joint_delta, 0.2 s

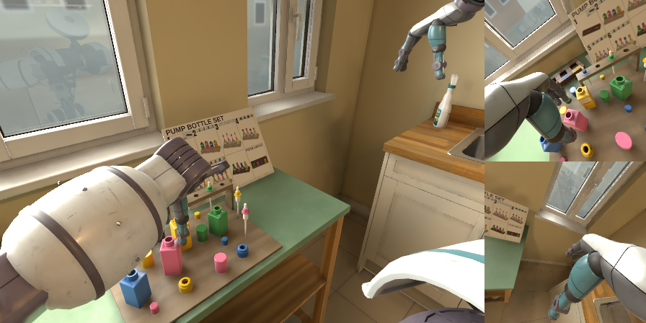R joints 127 53 -54 104 -105 105 -136, 706 -281 1320, 0 0 -100, 100 0 0, 119, tips 21 -14 152, 30 130 154, 6 130 155. L joints 89 87 -54 132 56 -85 76, 583 450 1003, 0 1 -100, -85 -52 0, 70, tips 22 -13 154, 34 -103 155, 9 -103 154. Torso joints 396. Base. Camera 36 400 1455, 86 -21 -46, -24 -97 -2

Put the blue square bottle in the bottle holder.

L485547498507499493560501t500500500i500500500m500501500 B500500500
